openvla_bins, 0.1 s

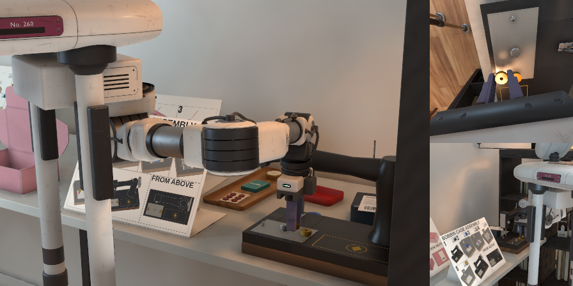R 179 182 1497, 0 97 26, 44 -23 87, 24. Base. Camera 1505, 0 -97 -26

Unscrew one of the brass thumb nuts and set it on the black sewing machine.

137 132 122 129 134 130 0 128 128 128
